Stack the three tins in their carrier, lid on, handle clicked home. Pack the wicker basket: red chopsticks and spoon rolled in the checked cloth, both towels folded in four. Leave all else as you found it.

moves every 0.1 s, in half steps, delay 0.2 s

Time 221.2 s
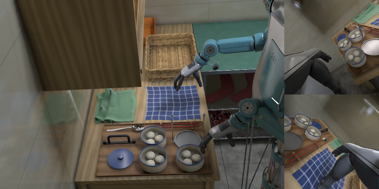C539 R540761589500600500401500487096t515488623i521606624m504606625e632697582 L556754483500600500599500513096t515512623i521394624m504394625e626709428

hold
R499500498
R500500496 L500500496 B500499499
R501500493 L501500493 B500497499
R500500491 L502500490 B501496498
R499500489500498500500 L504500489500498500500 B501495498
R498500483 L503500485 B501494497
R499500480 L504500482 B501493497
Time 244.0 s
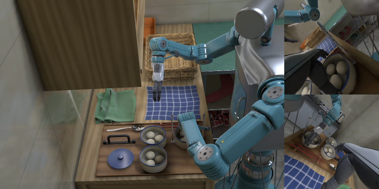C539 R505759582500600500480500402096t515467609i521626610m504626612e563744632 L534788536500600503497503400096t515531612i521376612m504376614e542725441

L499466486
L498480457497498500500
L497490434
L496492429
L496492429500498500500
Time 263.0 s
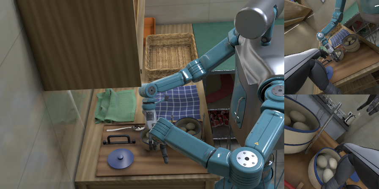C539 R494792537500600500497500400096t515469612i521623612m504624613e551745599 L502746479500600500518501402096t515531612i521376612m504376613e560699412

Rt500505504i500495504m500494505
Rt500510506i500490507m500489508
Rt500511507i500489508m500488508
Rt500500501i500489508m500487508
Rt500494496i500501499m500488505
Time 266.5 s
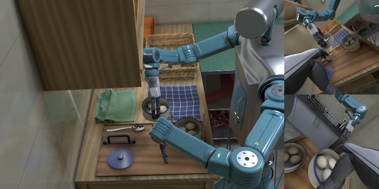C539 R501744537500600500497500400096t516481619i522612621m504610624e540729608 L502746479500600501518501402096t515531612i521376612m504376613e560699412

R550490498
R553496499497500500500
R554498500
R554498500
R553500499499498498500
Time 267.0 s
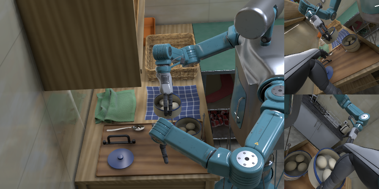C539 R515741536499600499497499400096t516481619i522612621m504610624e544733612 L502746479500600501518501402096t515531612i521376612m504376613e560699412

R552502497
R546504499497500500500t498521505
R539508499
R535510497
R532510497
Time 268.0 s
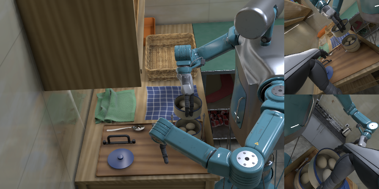C539 R533744536500600498497498400096t515481619i522611621m504610624e549739615 L502746479500600500518501402096t515531612i521376612m504376613e560699412

R500516500
R499532498t497521505i497474506m503484502
R500540500
R502540499
R502540499
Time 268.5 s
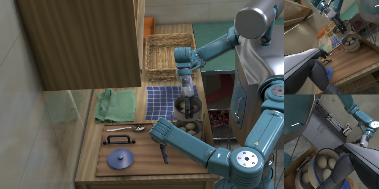C539 R533748536500600498497498400096t515481619i522611621m504610624e551742616 L502746479500600501518501402096t515531612i521376612m504376613e560699412

R502540499
R502540499
R502538499
R500530500
R500520500t499520505
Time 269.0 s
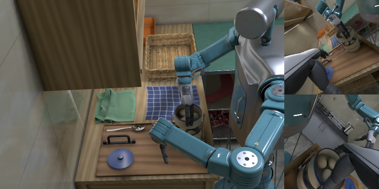C539 R534759535500600498497498400096t515480619i522611621m505610624e557746618 L502746479500600501518501402096t515531612i521376612m504376613e560699412

R500516500
R500514500
hold
hold
hold
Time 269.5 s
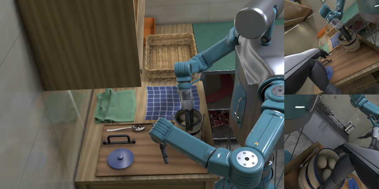C539 R534765535500600498497498400096t515480619i522611621m505610624e559748619 L502746479500600501518501402096t515531612i521376612m504376613e560699412

hold
hold
R500502500
R500506500
R500510500
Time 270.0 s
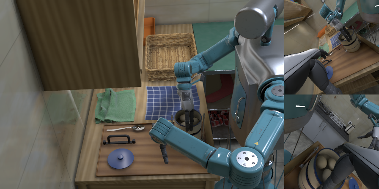C539 R534765535500600498497498400096t515480619i522611621m505610624e559748619 L502746479500600501518501402096t515531612i521376612m504376613e560699412

R500510500
R500508500
R500506500
Rt500519505i497474506m502484502
hold
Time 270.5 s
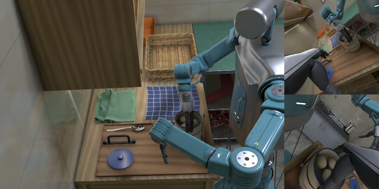C539 R534767535500600498497498400096t515480619i522611621m505610624e560749619 L502746479500600501518501402096t515531612i521376612m504376613e560699412

hold
hold
hold
R500502500t499511503i498487504m501492501
Rt499500500i500500501m500500501
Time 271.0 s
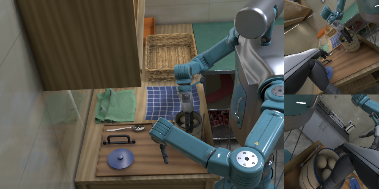C539 R534768535500600498497498400096t516480619i522611621m505609625e560749619 L502746479500600501518501402096t515531612i521376612m504376613e560699412

Rt500499499i500501499m500501499
Rt500498499i500499500m500501499
Rt500498498i500499499m500501498
Rt497498499i500501499m500502499
Rt501493495i499508494m500512491
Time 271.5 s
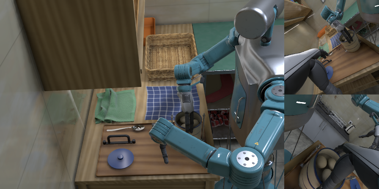C539 R534768535500600498497498400096t517478618i522614619m504612624e560749619 L502746479500600501518501402096t515531612i521376612m504376613e560699412

Rt500489491i499513490m500513490
Rt499493493i499509493m500509492
Rt499499498i500503498
R500484500t499502502
R500456500
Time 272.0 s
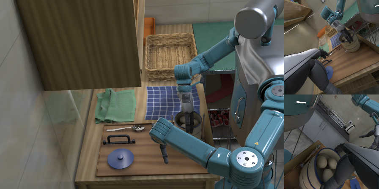C539 R534768535500600498497498400096t515467610i521625611m504624614e560749619 L502746479500600501518501402096t515531612i521376612m504376613e560699412

R500436500
R502430499
R499436513
R492448537e489480515
R489456557
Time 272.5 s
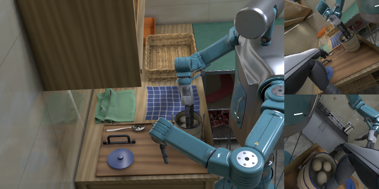C539 R534754535500600498497498400096t515469612i521624612m504624613e553743618 L502746479500600500518501402096t515531612i521376612m504376613e560699412

R490458561
R492468547
R495486524
hold
R500500500
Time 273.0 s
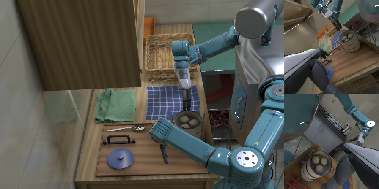C539 R532744548500600498497498400096t515469612i521624612m504624613e553739625 L502746479500600501518501402096t515531612i521376612m504376613e560699412

hold
Lt501499501i500501501
Lt501496504i500505505m500502503
Lt501490508i500511509m500508507
Lt500485509i500515510m500514510
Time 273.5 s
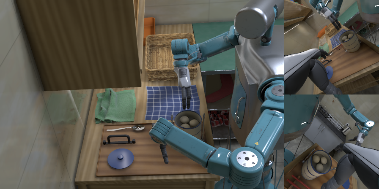C539 R532744548500600498497498400096t515469612i521624612m504624613e553739625 L502746479500600500518501402096t515530612i521377613m504376613e560699412

Lt502486507i500514508m500515509
Lt500490504
hold
hold
hold
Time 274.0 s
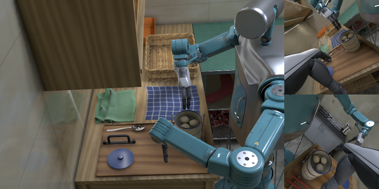C539 R532744548500600498497498400096t515469612i521624612m504624613e553739625 L502746479500600500518501402096t516513623i521395624m504392625e560699412

R484496519500502500500 L481514514500488500500t499495501i500505500m500506500
R471494538 L461528525500476500500t500490501i500511500m500512500
R465492550500504500500 L452534532500472500500t500485501i500510500m500512500
R466492549 L453534531500470500500t500487500i500507499m500512500
R467492546503504500500 L456532532500470500500t500488500i500507499m500512500
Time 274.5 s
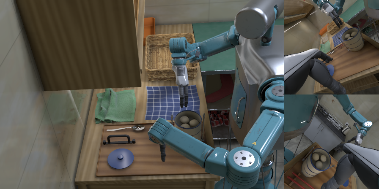C539 R528743553500600498496498400096t515469612i521624612m504624613e554737629 L497750482500600500529500404086t515505624i521405627m504402625e556700415

R467492546503504500500 L456532532500472500500t500497500i500502500m500501500
R466492549500504500500 L453534531498472501500t500486500i500510500m500505500
R466492549500504500500 L452534532500470503500t500497500i500503500m500504500
R466494549503504500500 L455534533501470502500i500504500m500505500
R465492547503504500500 L456534532500472500500t500497500i500503500
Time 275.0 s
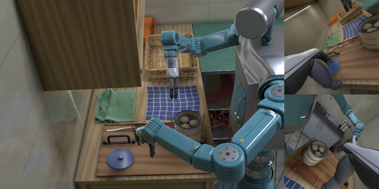C539 R519741566500600498492498400096t515469612i521624612m504624613e556733636 L484759491500600500553500415059t515488625i521415626m504412625e547704423

R465492547502504499500 L453532531500472500500t500502500i500501500m500502500
R468492545500504500500 L453532531500470503500
R481496528 L455534530500470503500m500501500
L456534532501472502500t500497500i501503500m500503500e471508548
L462534530500476500500t500495500i501505500m500505500e475510548
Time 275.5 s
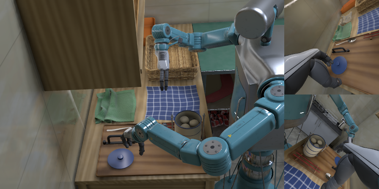C539 R510739579500600499489499401096t515469612i521624612m504624613e556729639 L472768499500600500574500433057t515489625i521417625m504417625e540708434

L467532526498480501500
R500500500 L473536524498482501500t500492499i500505499
L473534524501482502500t500499500i500501500
L474536526501482502500
L473534527500482500500
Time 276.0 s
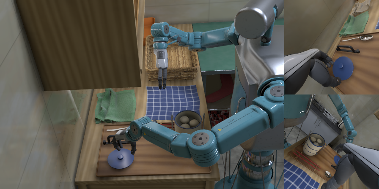C539 R510739579500600500489500401096t515469612i521624612m504624613e556729639 L463777507500600500586500449045t515482624i521423625m504422625e534712446

L473534527500484500500
L475532523498484501500
L483520514
hold
L500502500501500502500
